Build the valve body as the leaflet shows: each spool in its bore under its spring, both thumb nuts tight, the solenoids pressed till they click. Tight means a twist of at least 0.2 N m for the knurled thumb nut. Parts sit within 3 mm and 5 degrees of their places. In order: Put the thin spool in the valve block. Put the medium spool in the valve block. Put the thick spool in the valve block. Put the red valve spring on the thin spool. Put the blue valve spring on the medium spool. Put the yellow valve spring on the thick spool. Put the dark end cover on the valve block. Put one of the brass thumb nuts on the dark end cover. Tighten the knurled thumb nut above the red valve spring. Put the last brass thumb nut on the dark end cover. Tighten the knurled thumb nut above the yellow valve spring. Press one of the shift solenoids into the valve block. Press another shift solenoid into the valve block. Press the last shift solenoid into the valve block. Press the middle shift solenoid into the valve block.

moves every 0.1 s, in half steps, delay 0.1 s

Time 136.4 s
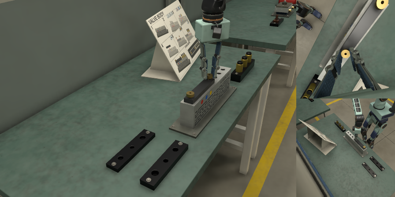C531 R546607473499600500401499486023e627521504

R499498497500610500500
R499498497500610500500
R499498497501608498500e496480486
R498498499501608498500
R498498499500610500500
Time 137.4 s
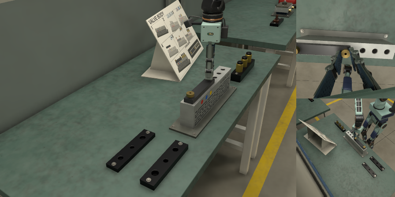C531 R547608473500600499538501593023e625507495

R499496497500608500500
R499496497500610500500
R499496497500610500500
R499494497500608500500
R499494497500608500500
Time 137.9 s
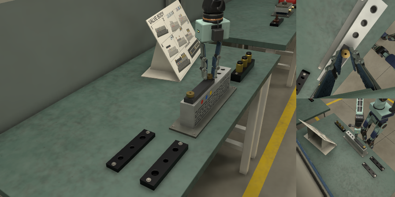C531 R547608472500600498597501524023e624499488

R499494497500610500500
R499494497500610500500
R499494497500608500500e495480471
R499492497500610500500
R499492497500600500500
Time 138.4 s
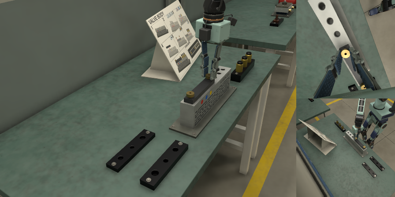C531 R547608472499600499562500421023e622493479

R499492497500564500500
hold
hold
hold
R501500498500500500500
hold
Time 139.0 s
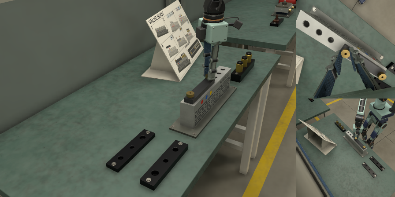C531 R547608472499600499527500404023e621490475

hold
hold
R500500500500500500500
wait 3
R499496497500452500514
R499494496500408500500
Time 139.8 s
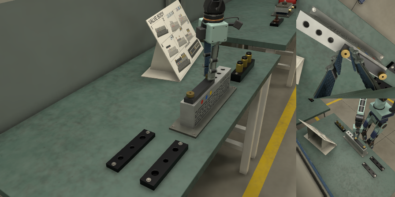C531 R547608472499600499531500405023e621491474

R499494496500396500500
R502500501500396500500
R501502503500396500500
R502502501500396500500
R500502500500394500500
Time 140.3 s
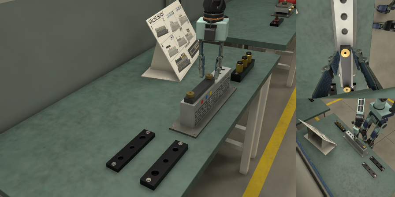C531 R547607472499600499593500464037e623495482

R499502502500398500500
R499500502500398500500
R500500500500396500500
R500502500500398500500
R500502500500396500500e503532528
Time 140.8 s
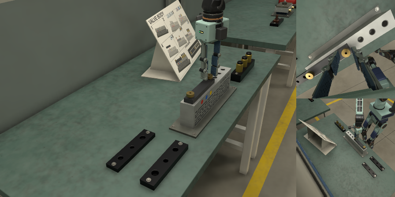C531 R546607472500600499574501567037e624501490

R500502500500398500500
R500502500500398500500
R500502500500396500500
R501500498500396500500
R500500500500396500500
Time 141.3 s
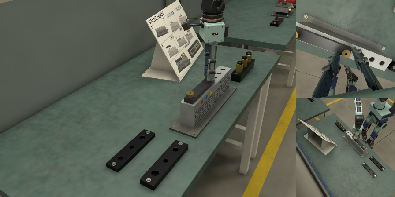C531 R546607472500600499495501600037e625509497

R500502500500398500500
R500502500500398500500e502530518
R501500498498396499500
R500500500498394499500
R499500502500396500500
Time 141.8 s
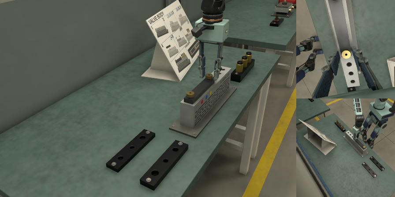C531 R546607472500600500409500541037e626517501

R500502500500398500500
R500500500500396500500
R500502500500396500500e502526511
R501500498500394500500
R500500500500396500500
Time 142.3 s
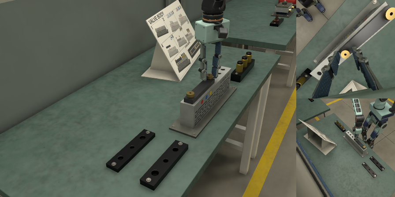C531 R546607473500600500411500455037e626523504

R500500500500398500500
R500502500498396499500
R500502500498396499500e501526509
R499500502500396500500
R500500500500412500480
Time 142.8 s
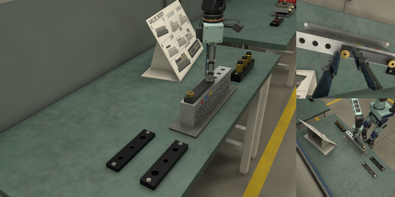C531 R546607473499600499498499400037e627528506

R501500498500482500500
R500500500500564500500e499492497
R500500500502598501500
R501500496500604500500
R501500496500604500500e498482493
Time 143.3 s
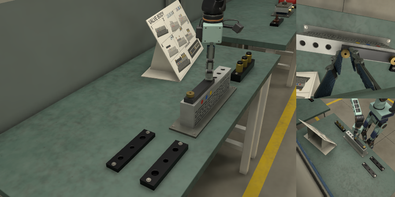C531 R546608473499600500473500404023e627528506

R501498496501604498492
R501498496500602500500
R499498496500604500500e498484493
R499498496500604500500
R499498496500606500500
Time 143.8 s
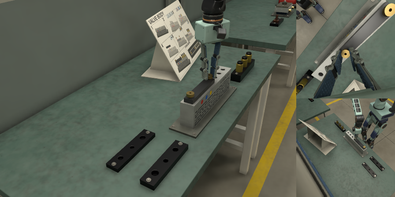C531 R546608473499600500405499469022e627523504

R499498496500606500500
R499498496500606500500
R499498496500604500500
R499498496500604500500e498480489
R499498496500604500500
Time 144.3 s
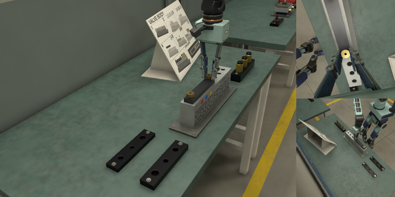C531 R546608473500600500417500556022e626516501

R499498496500604500500
R499498496500604500500
R499496496500598500500
R499496497500574500500
R499496497500548500500
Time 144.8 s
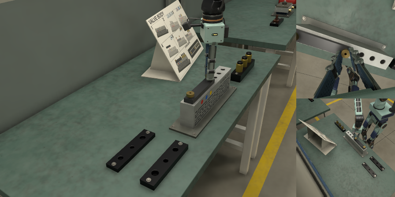C531 R547608473500600499506501600022e625509497

R499496497500536500500
R499496497500534500500
R499496497500534500500
R499496497500538500500
R499496497500564500500e498488489
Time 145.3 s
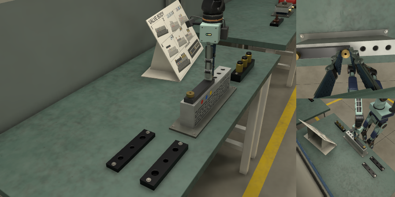C531 R547608473500600499541501591022e625506495

R499496497500586500500
R499496497500572500500
R499496497500548500500
R499496497500538500500
R499494497500534500500
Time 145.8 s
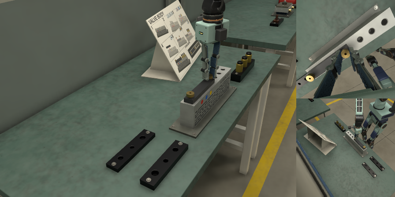C531 R547608472500600498583501555022e624502491

R499494497500534500500
R499494497500538500500
R499494497500564500500
R499494497500588500500
R499494497500602500500
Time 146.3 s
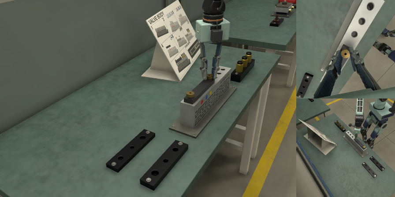C531 R547608472500600498600501506022e624499488

R499494497500602500500
R499494497500602500500
R499492496500604500500e495480471
R499492496500602500500
R499492496500598500500
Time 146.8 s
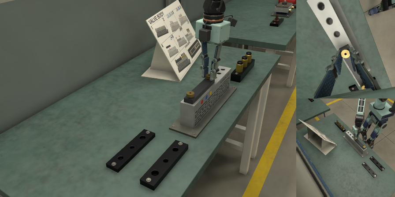C531 R547609472499600499560500420022e622493479

R499492496500560500500
hold
hold
hold
R501498498500500500500
hold
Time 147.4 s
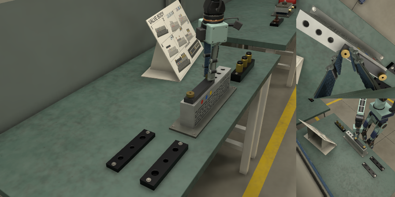C531 R547609472499600499527500404022e621491475

hold
hold
R500500500500500500500
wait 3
R501496498500454500515
R501494496500410500500
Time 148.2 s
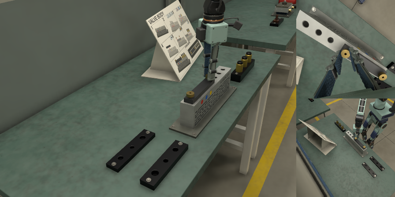C531 R547609472499600499527500404022e621491475

R501494496500396500500
R500500500500394500500
R499502502502396501500
R502502501502398501500
R500500500500396500500
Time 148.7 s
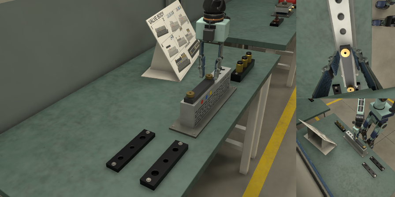C531 R547608472499600499594501465037e623495483

R500502500501396498500
R499502502500398500500
R500500500500396500500
R502500501500398500500e505530529
R500502500500398500500
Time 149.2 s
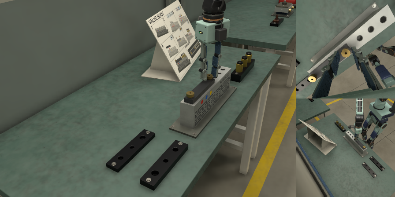C531 R547608472499600499586501551037e625502491

R500502500500396500500
R500502500502398501500
R500502500500396500500
R500500500500396500500
R500500500500398500500
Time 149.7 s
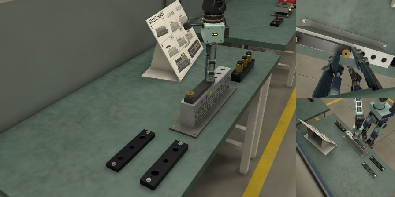C531 R547608472500600499494501600037e626509497

R501502498500398500500e502528518
R500502500500398500500
R500502500500396500500
R500500500500396500500
R500500500500396500500e502528513
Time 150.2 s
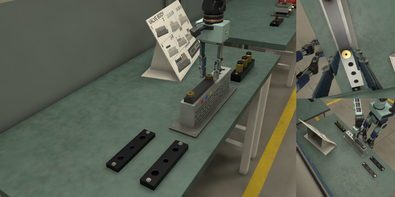C531 R546608472499600499414500551037e626516501

R500500500500394500500
R500500500500396500500
R500500500500396500500
R500502500500396500500e500526511
R500502500500396500500
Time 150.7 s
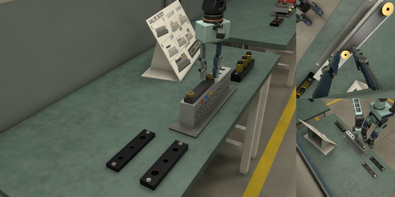C531 R546608472499600499411499455037e627523504

R500500500500394500500
R499500497500396500500
R500500500500398500500e500522506
R500502500500396500500
R500500500500412500480
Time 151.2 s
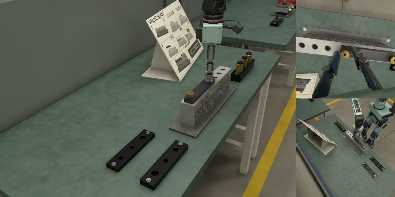C531 R546608473499600499489499401037e627529507

R500500500502482501500
R500500500502562501500
R501500498500598500500e499486496
R501500496498608499500
R501500496498606499500
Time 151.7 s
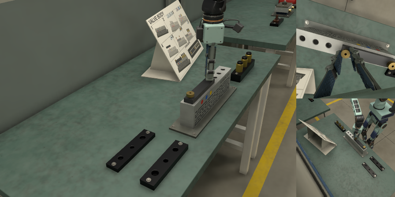C531 R546608473499600500484500401023e627528506

R501500496500606500500e498482493
R501500496500606500490
R501498496498606499500
R501498496498608499500
R501498496500606500500e499480491
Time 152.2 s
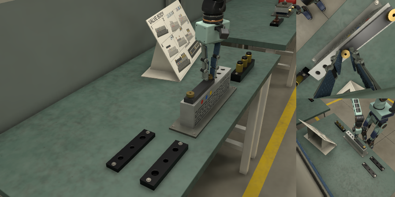C531 R546608473499600500408499460023e627523504

R501498496500604500500
R501498496500604500500
R499498496500604500500
R499498496500606500500
R499498496500608500500e498478487
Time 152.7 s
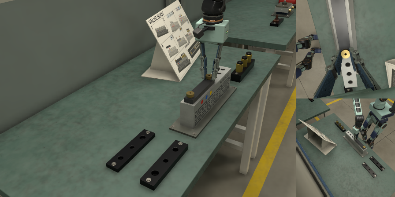C531 R546608473500600500416500554023e626516501

R499498496500608500500
R499498496499606502500
R499498496499606502500
R499496496500604500500
R499496496498606499500
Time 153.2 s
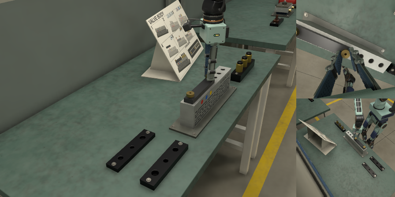C531 R546608473499600500500500600023e626510497

R499496496500604500500e498476482
R499496496500604500500
R499496496500606500500
R499496496499604502500
R499494496499604502500
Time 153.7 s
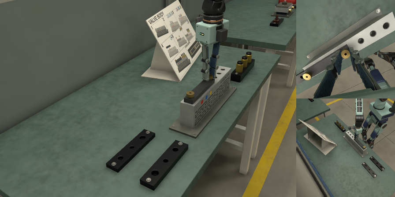C531 R547609472500600499584501554023e624503491

R499494497498604499500
R499494496498604499500
R499494496500600500500
R499494496500574500500
R499494496499548502500
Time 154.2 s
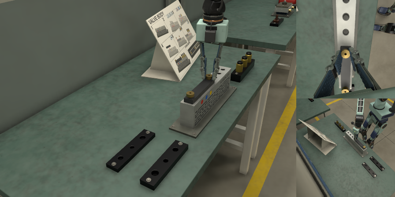C531 R547609472499600499592500460023e623496483

R499494496499536502500
R501494498500534500500
R501494498500534500500
R501492496500538500500
R501492496500562500500
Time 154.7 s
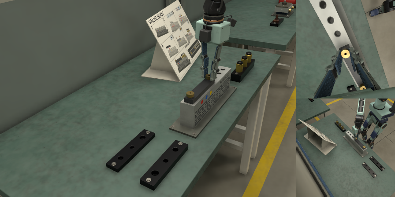C531 R547609472499600499569500428022e622493480

R501492496498582499500
R501492496500558500500
R501492496500520500500
hold
hold
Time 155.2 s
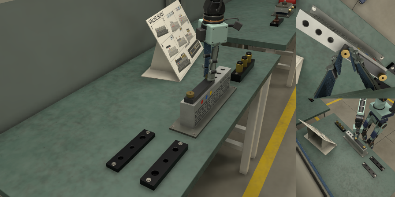C531 R547609472499600500528500404022e621491475

R501498498500500500500
hold
hold
hold
R500500500500500500500
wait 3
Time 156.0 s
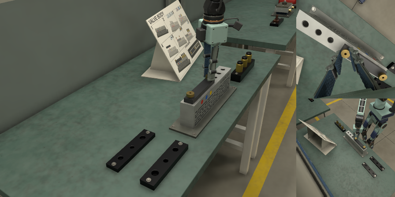C531 R547609472499600500527500404022e620491475

R501496498500458500515
R501494496500418500500
R501494496500404500500
R500500500500404500500
R499502502501406498500
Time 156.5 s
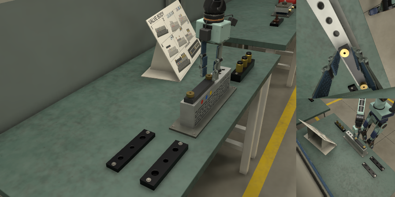C531 R547608472499600499575500434038e622493479

R502502501501406498500
R500500500500406500500
R500502500500406500500
R500502500500406500500
R500500500500408500500
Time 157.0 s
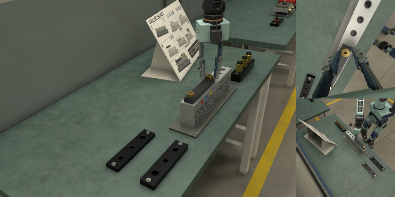C531 R547608472500600499598500520037e623499487

R500500500500406500500
R500502500500404500500e505526527
R500502500500404500500
R499500502500422500480
R500500500500492500500
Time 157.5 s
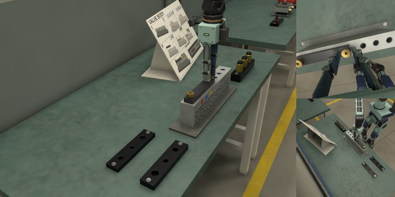C531 R547608472500600499547501588037e625505494

R501500498500568500500
R501500498500604500500
R499498497499612502500e498476476
R499498497499610502500
R499498497500610500491
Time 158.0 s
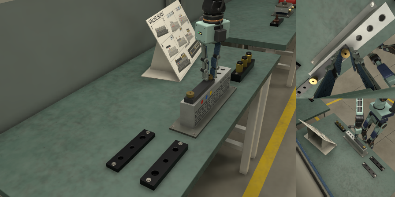C531 R547608472499600499593501537023e624501490

R499498497500610500500
R501496498500604500500
R500500500500464500500
hold
hold
